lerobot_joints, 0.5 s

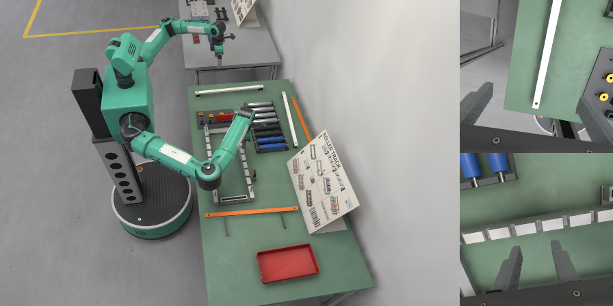R joints 93 45 -91 102 -88 91 -121, 589 -215 135, 0 0 -100, -3 -100 0, 38. L joints 96 61 -77 105 97 -107 45, 548 358 246, 0 0 -100, 0 -100 0, 110. Torso joints 602. Base. Camera 305 -1172 1350, 13 59 -80, 98 -18 3
{"right_j1.pos": 93.0, "right_j2.pos": 44.6, "right_j3.pos": -90.5, "right_j4.pos": 102.2, "right_j5.pos": -87.8, "right_j6.pos": 90.9, "right_j7.pos": -120.9, "right_grip.pos": 35, "left_j1.pos": 95.8, "left_j2.pos": 61.4, "left_j3.pos": -77.1, "left_j4.pos": 104.7, "left_j5.pos": 97.1, "left_j6.pos": -106.5, "left_j7.pos": 44.6, "left_grip.pos": 100, "t1.pos": 601.8, "forward.pos": 0.0, "left.pos": 0.0, "turn_left.pos": 0.0}

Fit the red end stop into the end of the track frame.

{"right_j1.pos": 91.9, "right_j2.pos": 30.8, "right_j3.pos": -90.2, "right_j4.pos": 103.0, "right_j5.pos": -88.4, "right_j6.pos": 90.6, "right_j7.pos": -106.1, "right_grip.pos": 32, "left_j1.pos": 95.5, "left_j2.pos": 61.6, "left_j3.pos": -77.2, "left_j4.pos": 105.0, "left_j5.pos": 96.9, "left_j6.pos": -106.1, "left_j7.pos": 44.6, "left_grip.pos": 100, "t1.pos": 605.1, "forward.pos": 0.0, "left.pos": 0.0, "turn_left.pos": 0.0}
